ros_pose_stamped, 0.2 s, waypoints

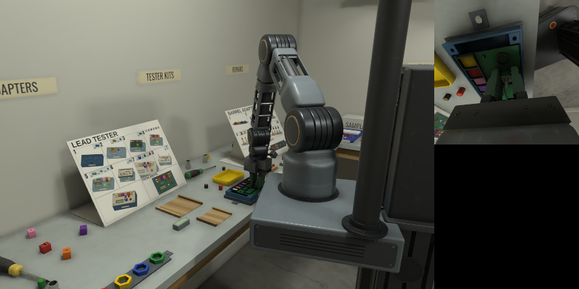R 252 -332 45, 0 1 -100, -95 32 0, 20. Base. Camera 60 832 540, 28 -92 -28, -96 -29 -1
pose: {position: {x: 0.2517, y: -0.3321, z: 0.0455}, orientation: {x: -0.585, y: 0.811, z: 0.002, w: 0.001}}
gripper: {position: 0.0199}
base: {forward: 0.0000, left: 0.0000, turn_left: 0.000}

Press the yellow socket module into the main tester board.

pose: {position: {x: 0.2568, y: -0.3345, z: 0.0736}, orientation: {x: -0.582, y: 0.813, z: -0.002, w: 0.001}}
gripper: {position: 0.0196}
